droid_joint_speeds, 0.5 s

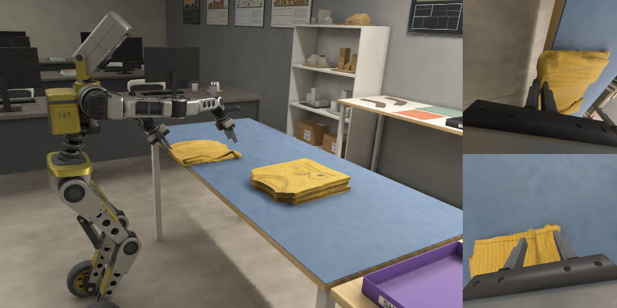R joints 85 7 -91 40 -108 63 37, 691 -96 96, 45 0 -89, 1 -100 0, 53. L joints 53 35 -80 124 -154 85 172, 413 65 27, 54 -12 -83, 84 0 54, 6. Torso joints 378. Base. Camera -194 -1729 646, 45 83 -32, 88 -47 3

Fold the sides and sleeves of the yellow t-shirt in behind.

[0.00, 0.00, 0.00, -0.01, 0.00, 0.00, -0.01, 0.52, -0.02, 0.00, -0.01, 0.01, -0.02, 0.00, 0.01, 0.66, 0.000, 0.000, 0.000, 0.000]
